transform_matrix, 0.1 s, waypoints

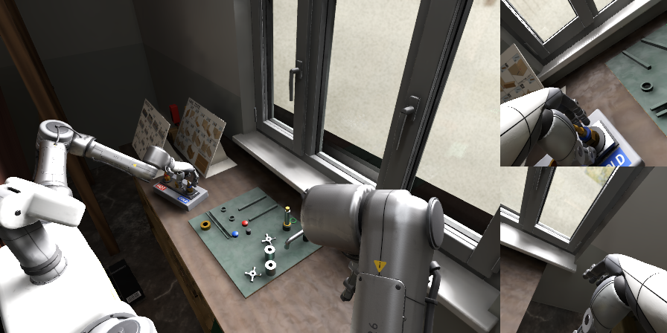R 454 -480 1224, 0 1 -100, 88 -48 0, 104, tips 9 -10 133, 25 112 135, 7 113 135, -11 113 131. L 603 407 865, -1 0 -100, -100 0 1, 36, tips 14 -25 134, 26 -77 135, 7 -76 135, -11 -43 71. Base. Camera 101 -566 1690, 55 61 -57, 71 -70 -5
right matrix: 0.475 0.880 0.002 0.454 0.880 -0.475 0.007 -0.480 0.007 -0.002 -1.000 1.224; gripper: 0.104; thumb: 0.009 -0.010 0.133; index: 0.025 0.112 0.135; middle: 0.007 0.113 0.135; ring: -0.011 0.113 0.131
left matrix: -0.003 -1.000 -0.011 0.603 -1.000 0.003 0.003 0.407 -0.003 0.011 -1.000 0.865; gripper: 0.036; thumb: 0.014 -0.025 0.134; index: 0.026 -0.077 0.135; middle: 0.007 -0.076 0.135; ring: -0.011 -0.043 0.071
base: 0.000 0.000 0.000

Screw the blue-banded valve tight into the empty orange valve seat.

right matrix: 0.471 0.882 -0.001 0.454 0.882 -0.471 0.007 -0.481 0.006 -0.004 -1.000 1.224
left matrix: 0.428 -0.904 -0.001 0.603 -0.904 -0.428 -0.005 0.406 0.004 0.003 -1.000 0.865; gripper: 0.037; thumb: 0.014 -0.024 0.134
